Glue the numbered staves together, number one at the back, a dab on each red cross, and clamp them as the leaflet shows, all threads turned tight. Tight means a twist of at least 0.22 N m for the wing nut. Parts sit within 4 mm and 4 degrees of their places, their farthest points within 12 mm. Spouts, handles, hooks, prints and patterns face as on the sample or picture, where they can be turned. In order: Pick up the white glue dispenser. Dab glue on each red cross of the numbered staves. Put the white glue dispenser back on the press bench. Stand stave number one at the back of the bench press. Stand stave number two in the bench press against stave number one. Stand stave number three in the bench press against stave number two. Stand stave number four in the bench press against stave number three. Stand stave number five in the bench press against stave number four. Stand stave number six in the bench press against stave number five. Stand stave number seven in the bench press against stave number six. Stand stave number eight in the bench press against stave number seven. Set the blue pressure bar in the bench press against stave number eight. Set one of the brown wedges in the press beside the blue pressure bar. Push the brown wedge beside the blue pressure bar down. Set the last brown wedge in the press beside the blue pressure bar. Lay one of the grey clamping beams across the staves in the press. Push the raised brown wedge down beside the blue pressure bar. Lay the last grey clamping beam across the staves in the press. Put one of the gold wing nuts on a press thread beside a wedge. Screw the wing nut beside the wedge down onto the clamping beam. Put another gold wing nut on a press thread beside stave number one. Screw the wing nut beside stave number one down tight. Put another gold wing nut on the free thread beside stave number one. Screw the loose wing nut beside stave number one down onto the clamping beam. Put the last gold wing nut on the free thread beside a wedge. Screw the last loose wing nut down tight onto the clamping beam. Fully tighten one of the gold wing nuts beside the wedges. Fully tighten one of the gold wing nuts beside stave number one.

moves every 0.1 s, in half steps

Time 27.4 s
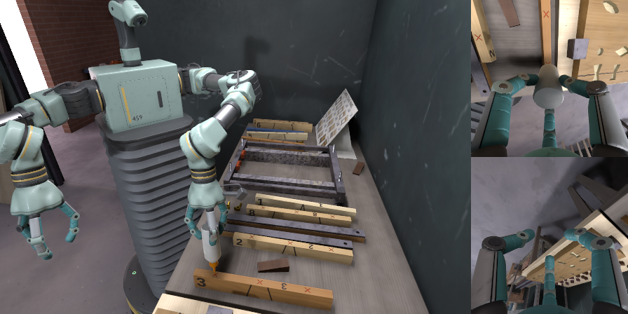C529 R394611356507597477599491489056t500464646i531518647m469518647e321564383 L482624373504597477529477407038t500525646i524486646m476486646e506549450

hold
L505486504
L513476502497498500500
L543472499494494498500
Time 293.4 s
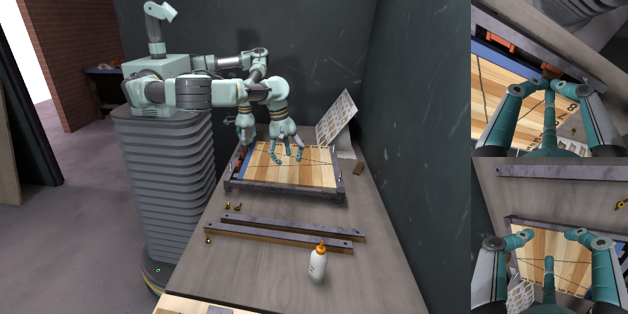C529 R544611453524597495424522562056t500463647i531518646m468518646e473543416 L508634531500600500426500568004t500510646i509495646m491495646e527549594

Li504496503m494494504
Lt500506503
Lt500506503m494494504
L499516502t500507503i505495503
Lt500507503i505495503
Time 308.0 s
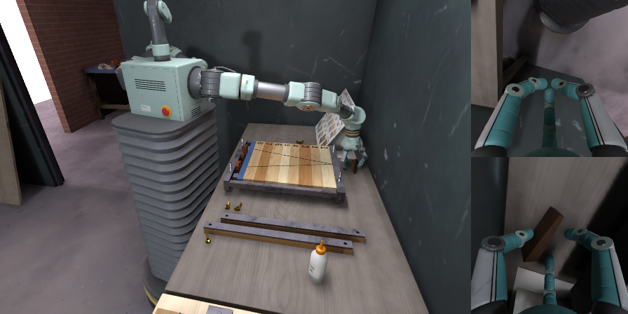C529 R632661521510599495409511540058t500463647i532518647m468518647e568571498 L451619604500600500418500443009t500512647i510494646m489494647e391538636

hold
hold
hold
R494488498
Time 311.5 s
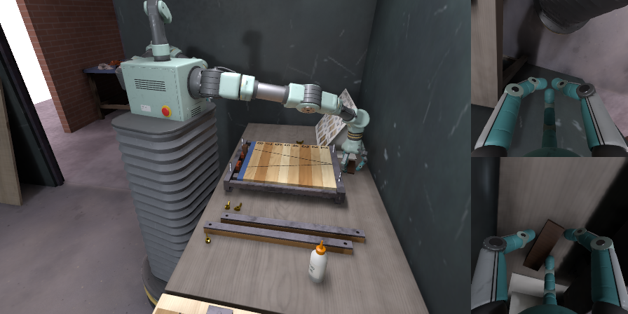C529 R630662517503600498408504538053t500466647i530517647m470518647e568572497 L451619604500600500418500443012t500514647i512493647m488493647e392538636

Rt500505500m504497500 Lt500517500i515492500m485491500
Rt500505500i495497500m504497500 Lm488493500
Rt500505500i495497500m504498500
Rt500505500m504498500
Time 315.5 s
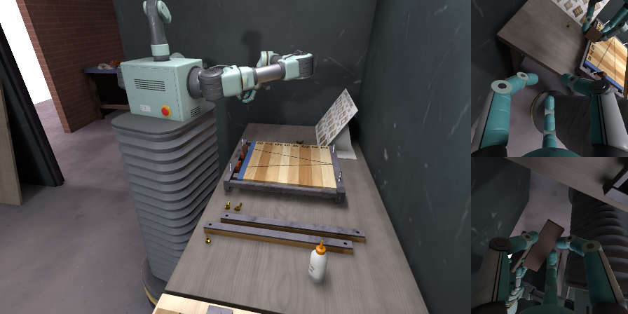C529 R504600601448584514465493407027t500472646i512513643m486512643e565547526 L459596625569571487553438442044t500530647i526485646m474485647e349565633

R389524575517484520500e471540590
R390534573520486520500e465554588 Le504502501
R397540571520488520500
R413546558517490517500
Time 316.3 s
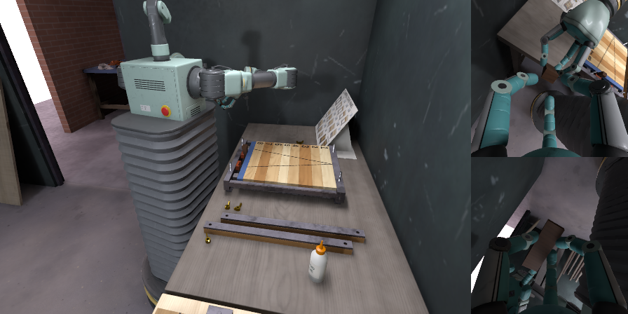C529 R476612619432571519477504403027t500472646i512513643m486512643e555563549 L459596625569571487553438442044t500530647i526485646m474485647e349565633

Ri496489496
hold
hold
hold
R503500500i494492496m505492497 L502498497
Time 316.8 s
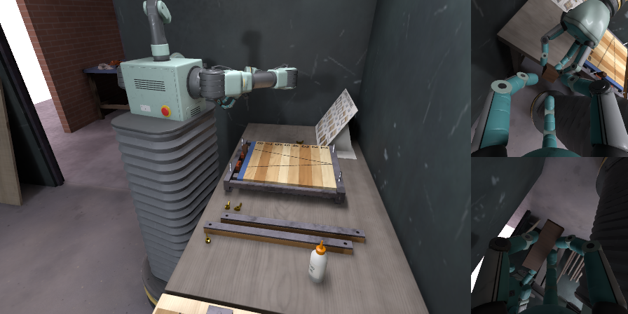C529 R476612619432571519477504403027t500472646i513512643m487512643e555563549 L459596625569571487553438442044t500530647i526485646m474485647e349565633

hold
R502498497
hold
hold
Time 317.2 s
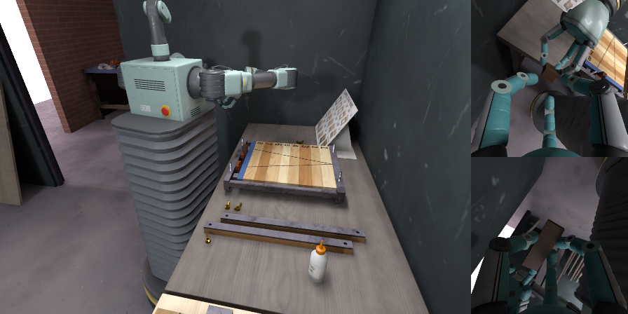C529 R477612619432571519477504403027t500472646i512513643m487512643e555564549 L459596625569571487553438442044t500530647i526485646m474485647e349566633

hold
L516516495498504499500
L535532493498506499500
L544544490
Ri496491497 L541538491
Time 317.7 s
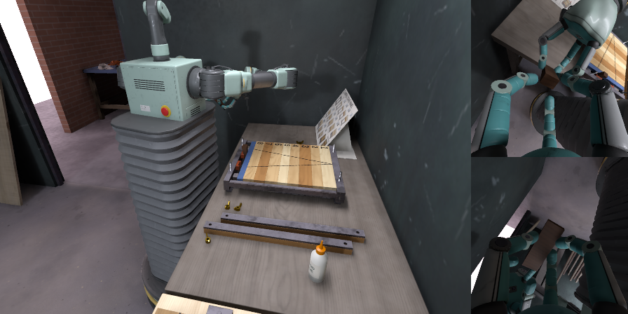C529 R477612619432571519477504403027t500472646i512513643m487512643e555563549 L464601624569570485551437441044t500530647i526485646m474485647e354569634

L526524492
hold
L501498496
hold
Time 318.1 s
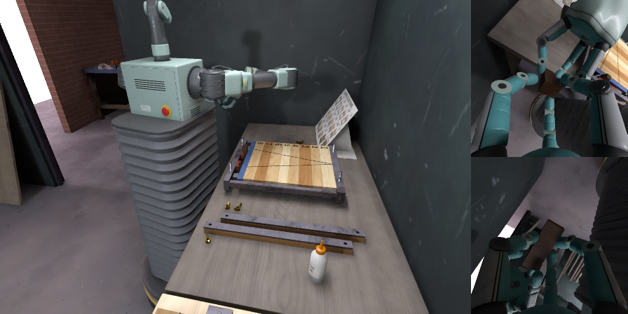C529 R477612619432571519477504403027t500472646i512513643m487513643e555563549 L468604623569570485551437441044t500530647i526485646m474485647e357571635

hold
hold
Lt500495500i497502500m504502500
Li496502500m505503500
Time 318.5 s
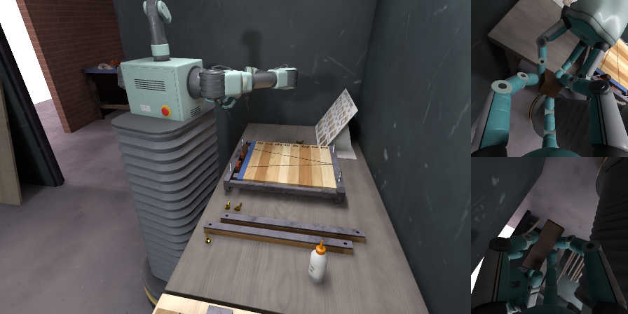C529 R477612619432571519477504403027t500472646i512513643m487513643e555563549 L468604623569570485551437441040t500528647i525486646m476486647e357571635

Lt500495500i496502500m505503500
Lt500495500i496502500m505503500
Lt500495500i496502500m505503500
Lt500495500i496502500m505503500
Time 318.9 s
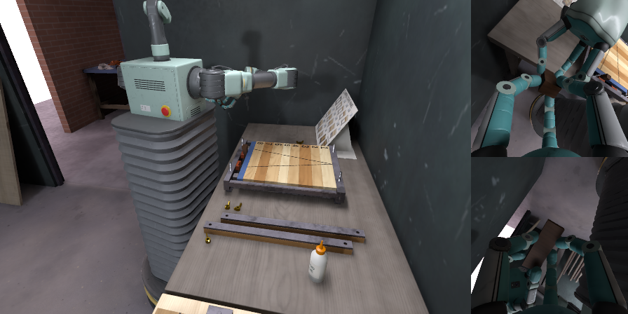C529 R477612619432571519477504403027t500472646i512513643m487512643e555563549 L468604623569570485551437441028t500521647i520488647m481489647e357571635

Lt500495500i496502500m505503500
Lt500499500i496503500m501501499
Lt500497498i497502498m505503497
Lt500492496i491505495m512507494
Lt500489495i489506494m514509493
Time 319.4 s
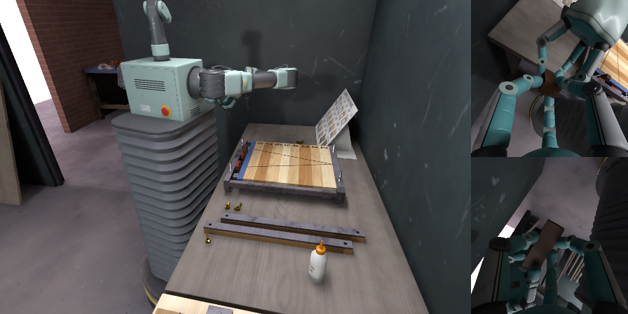C529 R477612619432571519477504403027t500472646i512513643m487513643e555563549 L468604623569570485551437441024t500520647i518490646m483490647e357571635

Lm512508494
hold
Lm511509494
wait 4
L497496498
hold
hold
Lm510510494
hold
hold
Rt500508497i497496498m503496498
Rt500501500i499500500m501500500
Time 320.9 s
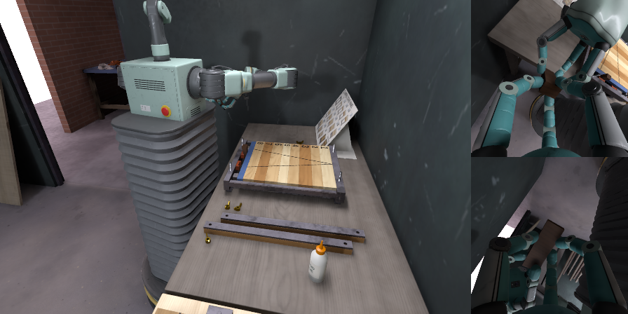C529 R477612619432571519477504403027t500472646i512513643m487513643e555563549 L467604623569570485551437441023t500519646i517490646m484490647e357571635

Rt500498500i501501500m499501500
Rt500497500i503501500m497501500
Rt500497499i504501500m496501500
Rt500493500i512504502m488504502
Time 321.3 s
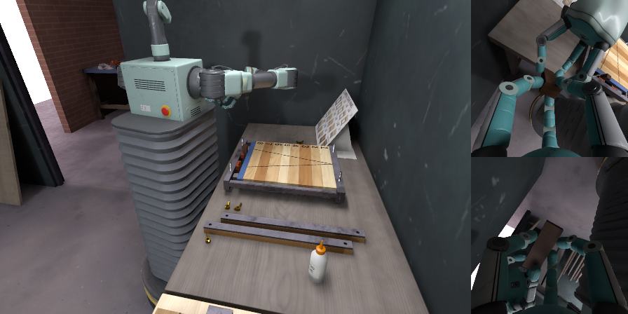C529 R477613619432571519477504403032t500469646i514514643m485515643e555563549 L467604623569570485551437441023t500519646i517490645m484490647e357571635

Rt500494500i514504502m487504502
Rt500497500i513503502m488503502
Ri509502502m492501502 Li492505496m510510494
Rt500501500
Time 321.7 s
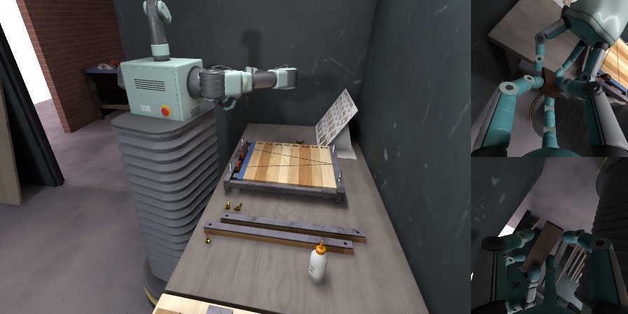C529 R477612619432571519477504403053t500463646i528518646m471518646e555563549 L467604623569570485551437441022t500519646i516490645m483490647e357571635

R505492496i503500501
R515482493
R527468490
R535458486
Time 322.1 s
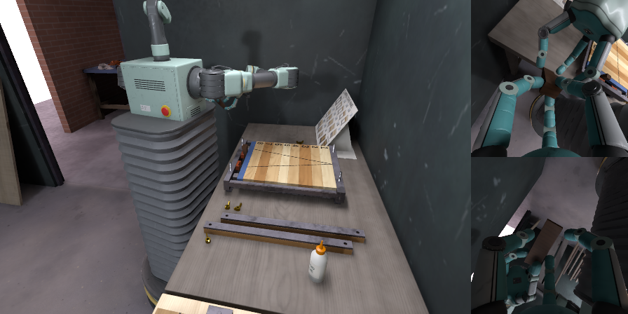C529 R479610619432571519477504403055t500464646i531518647m470518647e556562547 L467604624569570485551437441022t500519646i516490645m483491647e357571635

R532462486
R520478490
R505490496
hold
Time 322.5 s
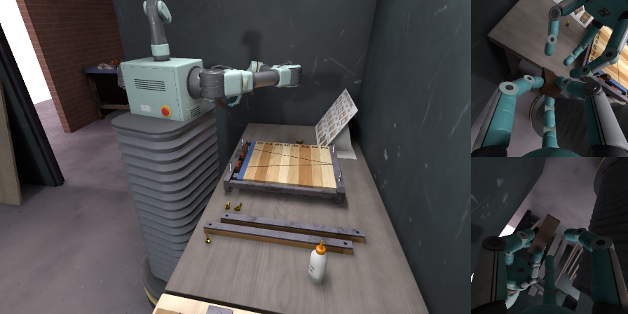C529 R484605617432571519477504403055t500464646i531518647m470518647e558560544 L467604623569570485551437441022t500519646i516490645m483491647e357571635

Rm499500500
hold
hold
R498498496
hold
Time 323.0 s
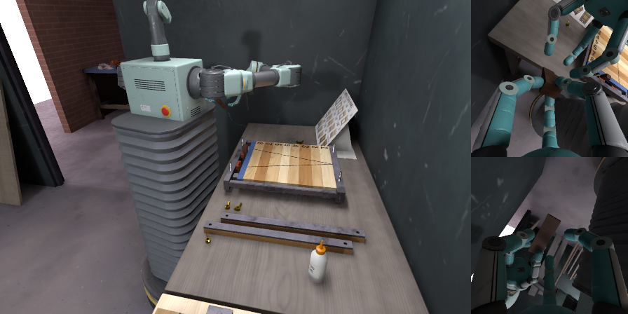C529 R484605618432571519477504403056t500464646i531518647m469518647e558560544 L467604623569570485551437441022t500519646i516490645m483491647e357571635

hold
hold
Lt500489495i493505497m510511494 B500501496
B499504485
B498508470
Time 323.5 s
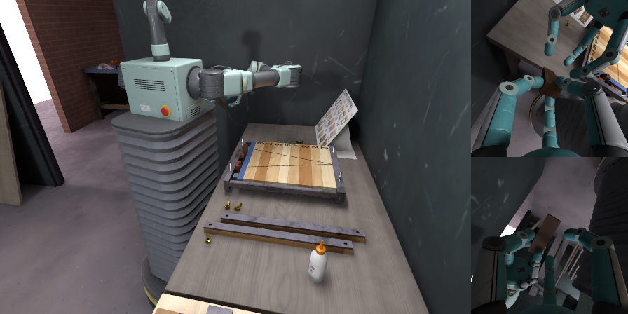C529 R485605617432571521475504403056t500464646i531518647m469518647e558560542 L469604623569570484550437440023t500519646i517490646m483491647e358571636

B498511455
B498514443
B497516434
B497518429
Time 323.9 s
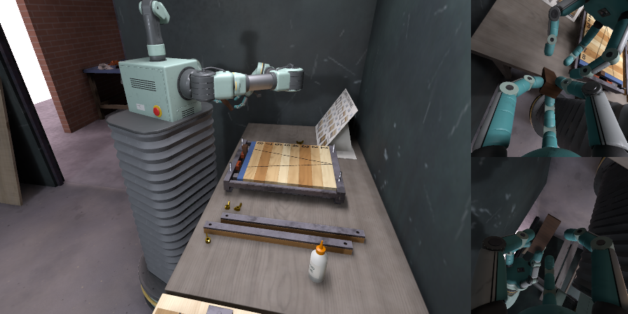C529 R495605607437571531460504409056t500464646i531518647m469518647e555560522 L480604616566570473540437433022t500519646i517490646m483491647e373571647

B497518429
B497517432
B497514439
B498512450
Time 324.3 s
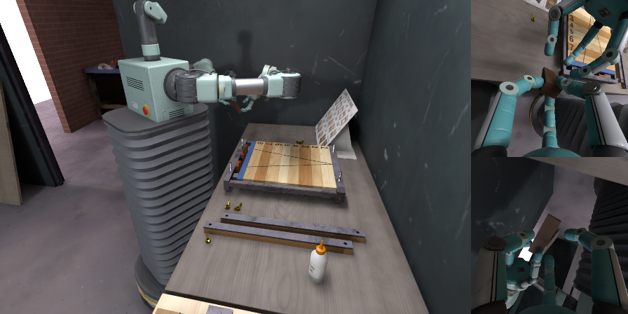C529 R505605593444571543442504419056t500464646i531518647m469518647e547560498 L492604605559570460525437426022t500519646i516490646m483491647e394571656

B499509464
B499505479
B499502490
B499502487
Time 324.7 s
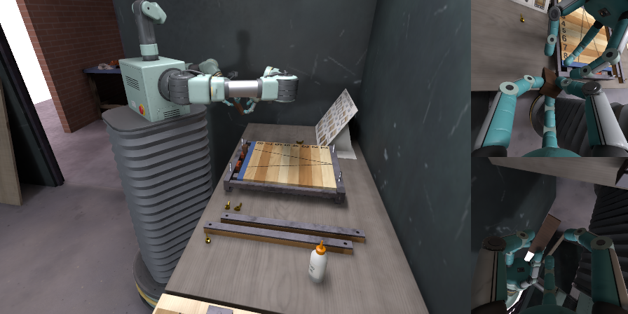C529 R508605588448571547436504423056t500464646i531518647m469518647e542560489 L496604600555570456520437425022t500519646i516490646m483491647e402571659

B498503473
B497506457
B496508444
Li494505497 B495509435
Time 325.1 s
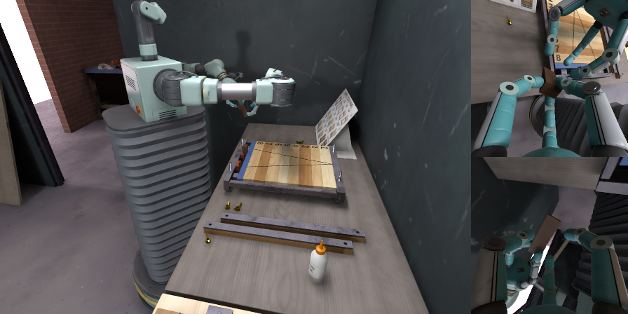C529 R513605577453571553428504431056t500464646i531518647m469518647e535560475 L503604591550570450511437423022t500519646i516490646m483491647e416571660

B495509430
B495510429
B495510432
B495508438
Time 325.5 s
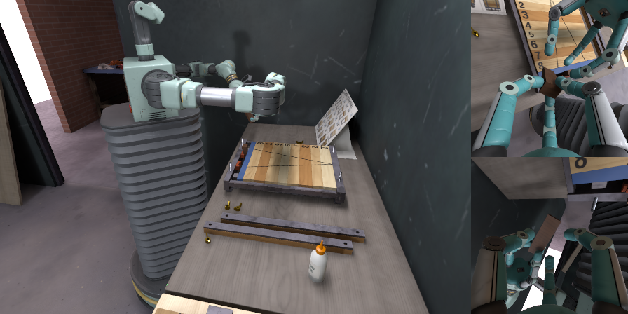C529 R518605556466571562415504448056t500464646i531518647m469518647e519560452 L511604572538570440495437422023t500519646i517491646m483491647e440571658

B496507448
B497505461
B498503476
R497498500
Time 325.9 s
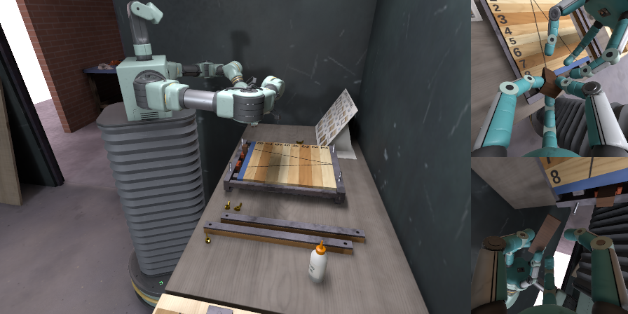C529 R519605543473571566409504458056t500464646i531518647m469518647e507560440 L513604560531570436485437424023t500519646i517491646m483491647e454571654

hold
hold
hold
Lt499488495i495504498
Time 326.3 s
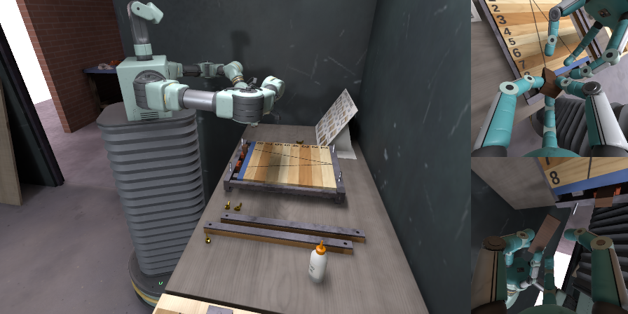C529 R519605543473571565409504459056t500464646i531518647m469518647e507560440 L514604560531570436485437424023t500519646i517491646m483491647e454571654

hold
hold
R507498450485510504500 L493498480513516489500
R516498400468518506500 L488496459527532480500i494505497m511512493
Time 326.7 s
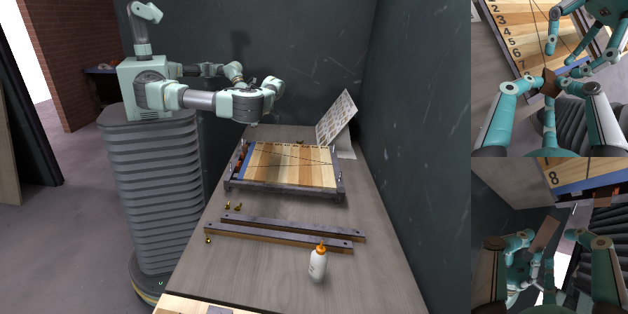C529 R519605541474572564408503460056t500464646i531518647m469518647e506559439 L513604559530571437482439423023t500519646i517490646m483491647e455570653

R523496363459526509500 L484496441534544473500
R522498358459530509500 L483496438536546474500t499487494i493505497m512512493
R523504360459534509500 L484498441535546476500t499487494
R522508365459536509500 L484498444535546476500t499487494i493505496m512512492
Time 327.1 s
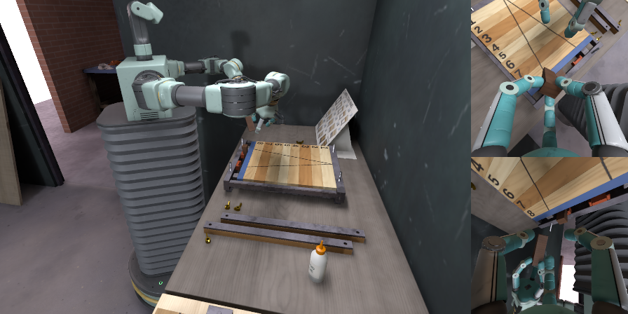C529 R524606515480586548403489479056t500464646i531518647m469518647e499550427 L511604549525580446450463422022t500519646i517491646m483491647e466562644

R522512368460540508500 L484502447534548478500t499487494i492505496m513513492
R524516369460544508500 L483502448533550479500t499487494
R522522368462550507500e469480465 L484504447530552482500t499486494i492506496
R522526368464554508500 L483504445530552482500t499486494
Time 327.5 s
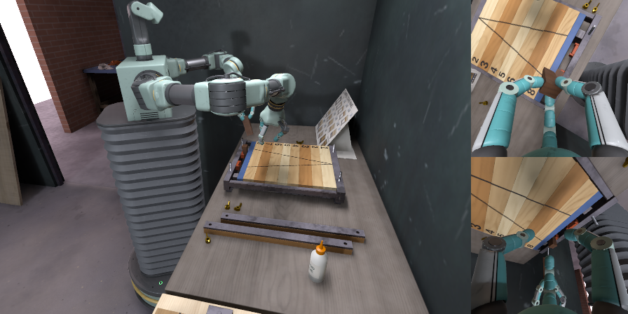C529 R530610489486595529402482511056t500464646i531518647m469518647e492546418 L508605539521587456423487437022t500519646i516491646m483491647e476553632

R521534369466560505500 L483506445531552485500t499486494
R521540372468564506500 L483508445529554487500
R521548377470570503500 L483510448528554488500
R521554379473576503500 L485512449527556490500
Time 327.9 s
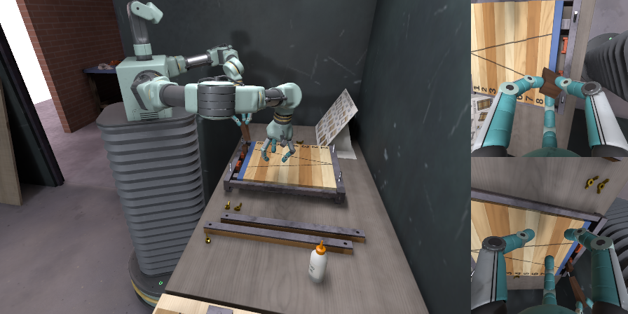C529 R535618464491599514417485554056t500464646i531518647m469518647e486547411 L505608528516593468406504467022t500519646i516491646m483491647e483545616

R518562387474580501500 L484514451526556492500
R517566391477580501500 L485516449525556493500
R516572400480580497500 L485520452524558495500
R516576407482582497500 L485522452524558498500
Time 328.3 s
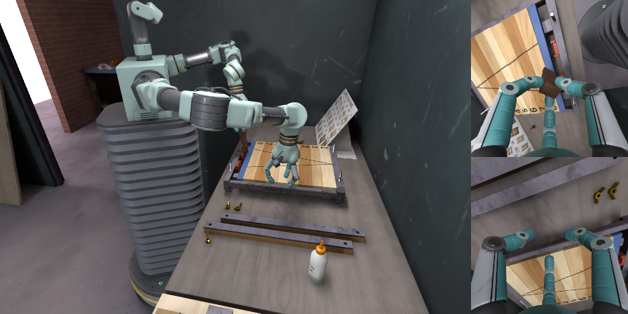C529 R539631442495600503456495590056t500464646i531518647m469518647e482552407 L503611519510597479401511505022t500519646i516491646m483491647e487539599

R512580415484582495500e502536501 L486524455524558498500
R512582422485580494500e510532507 L486526455523558499500
R509574437488570493500e509532509 L486530458522560501500t499487494i493505497
R506560455490556493500 L487534461519558504500
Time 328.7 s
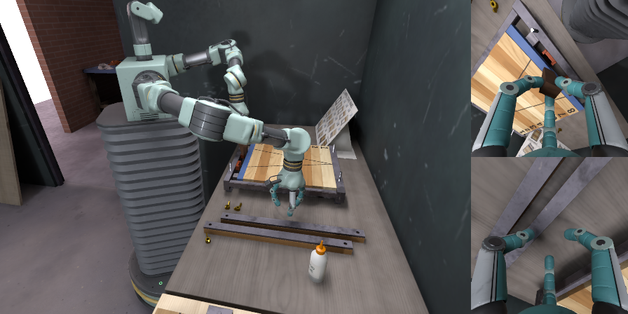C529 R542647427497600496506505600056t500464646i531518647m469518647e482558407 L501617510504600492410507544022t500519646i516491646m483491647e489538582

R503534475494534495500 L489530467516550505500
L490524476512540504500
L494514488506524502500
R495494504500500500500 Lt499486493i492506496m514514491
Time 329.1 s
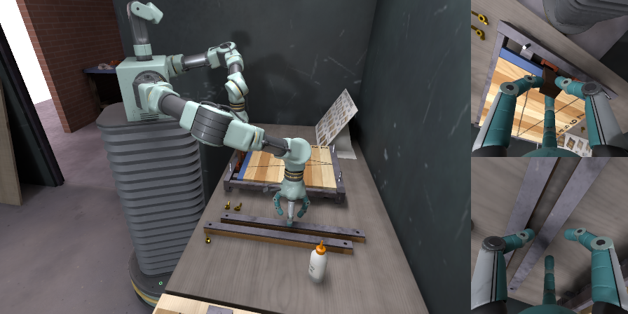C529 R543652423498600493521507598056t500464646i531518647m469518647e483561407 L500622505500600500425500567022t500519646i517491646m483491647e489540571

L496498502500502500500
Lt499486493
Lt499486493i491507495
Lt499486493
Lt499486493
R498496503
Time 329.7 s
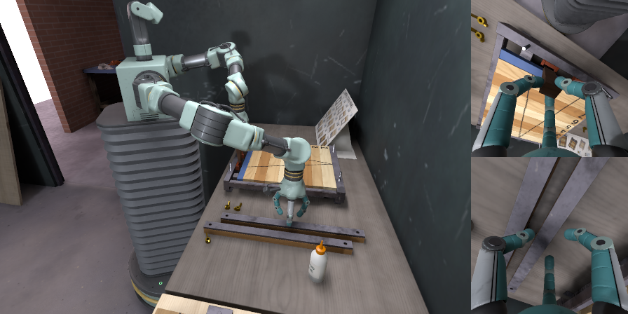C529 R542652423498600493521507598056t500464646i531518647m469518647e483561407 L499622505500600500426500567022t500519646i516491646m483491647e489540571

hold
R498494503
hold
hold
hold
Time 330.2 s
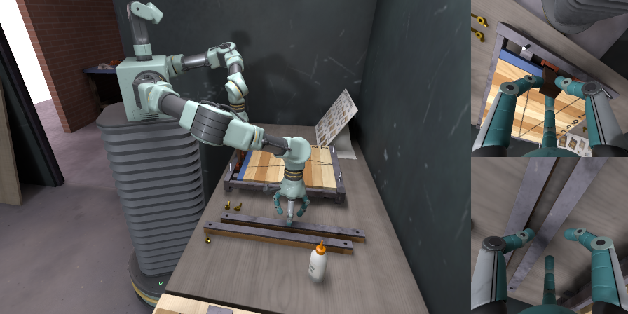C529 R543651423498600493521507598056t500464646i531518647m469518647e483561407 L499622505500600500426500567022t500519646i516491646m483491647e489540571

R499514502 L496506499501502496500
R499532502 L496516499502502494500
R497542500 L496526499502502494500
R497540500 L500530500
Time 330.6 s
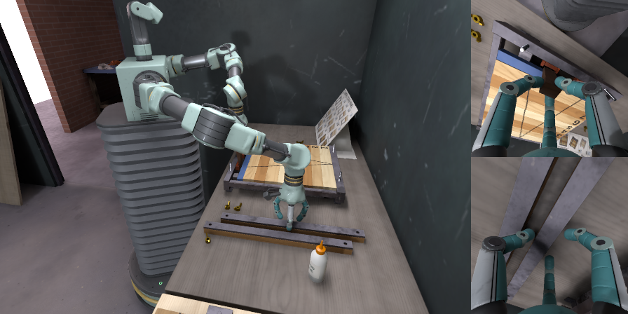C529 R543658423498600493521507598056t500464646i531518647m469518647e484563409 L499626505503600501427501568022t500519646i516491646m483491647e489541570

R497524500 L502534501
R497508500500502497500 L503534500
L502530501
L500522500
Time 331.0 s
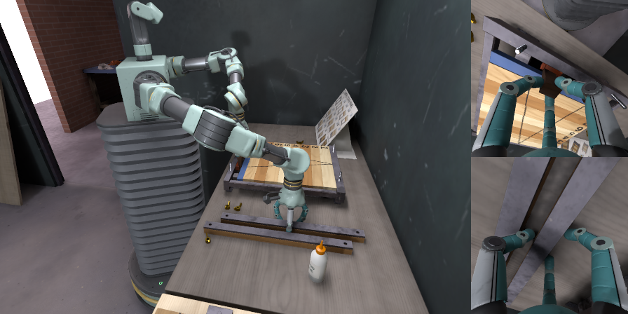C529 R543660423499600493522507597056t500464646i531518647m469518647e484565409 L500633504503600501427501568022t500519646i516491646m483491647e489545568

R496496502500500500500 L499512502
hold
hold
Lt499486493m515514490
R497496500
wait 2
L499496504
hold
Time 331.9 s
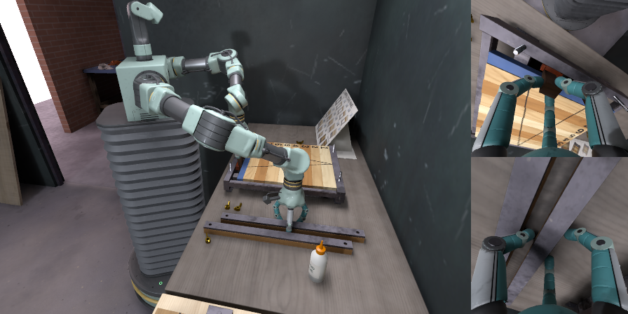C529 R543660423499600493522507597056t500464646i531518647m469518647e484565409 L500634504503600501427502568022t500519646i517491646m483491646e489547568

hold
hold
Rt500505500i496498500m505498500 Lt499493497i496503498m508508496
Lt500499500i499500500m501500500
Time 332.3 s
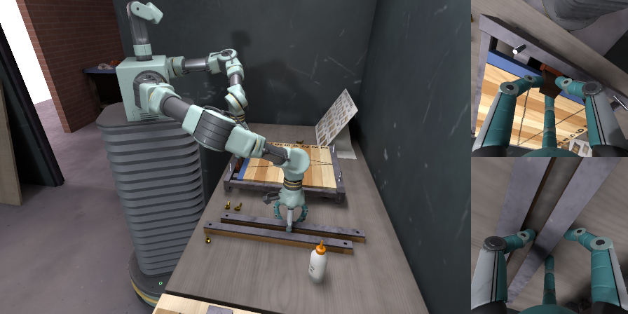C529 R543660423499600493522507597051t500467646i529517647m471517647e484565409 L501634505503600501427502568023t500520646i517491646m483491647e489547568

Rt500505500i496498500m504498500 Lt500501500i501499500m499499500
Rt500505500i496498500m504497500 Lt500502500i502499500m498499500
Rt500499500i496498500m504497500 Lt500503499i503498499m497499499
Rt500499500i496497500m504497500 Lt500506500i505497500m494497500
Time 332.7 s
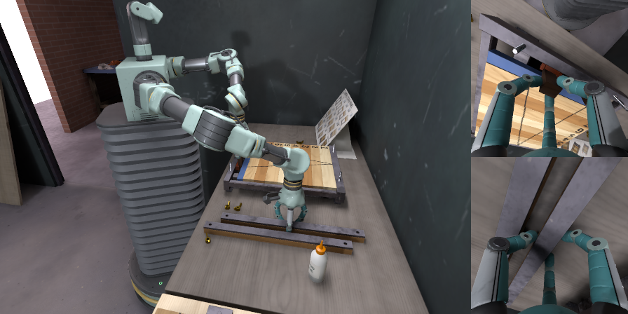C529 R543660423499600493522507597043t500469647i525514647m476514647e484565409 L501634505503600501427502568029t500523646i519489646m481489646e489547568

Ri496497500m504498500 Lt500506500
Ri496497500m505497500 Lt500504500m496498500
Ri496498500 Lt500501500
Ri495498500m505497500
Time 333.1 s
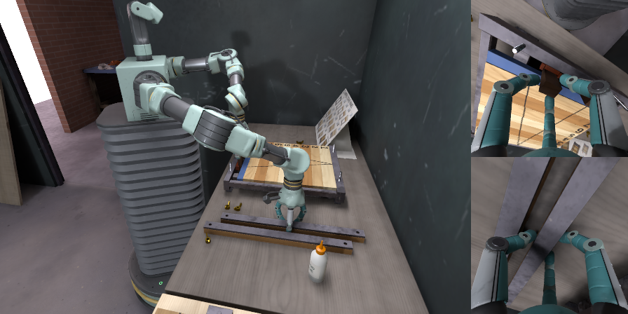C529 R543660423499600493521507597037t500468647i521512647m480512647e485565409 L501634505503600501427502568038t500528646i523487646m476486647e489547568

Ri500500499m505497500
Ri501500500m505496500
Rm506496499
Rm506495499
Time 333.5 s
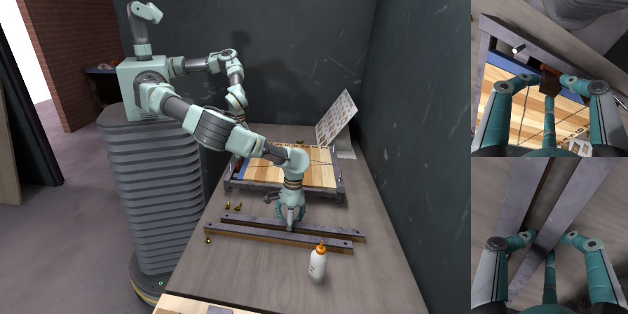C529 R543660423499600493521507597035t500468647i521512647m484511648e485565409 L501634505503600501427502568038t500527646i523487646m476486647e489547568

Rm506495499
Rm506494499
Rm507494499
Rm507493498
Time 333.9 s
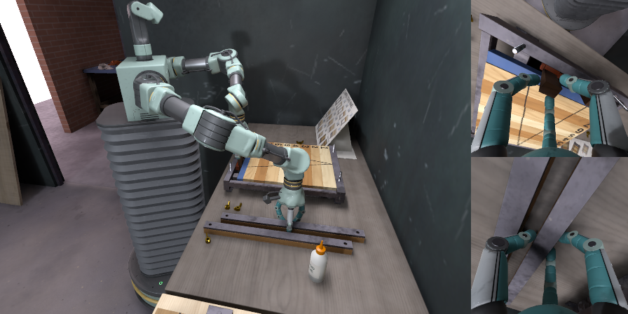C529 R543660423499600494521507597033t500467647i521512647m487511649e485565409 L501634505503600501427502568038t500527646i523487646m476486647e489547568

Rm508493498
Rm508492498
Rm508492498
Rt500510497i489494495m513488491
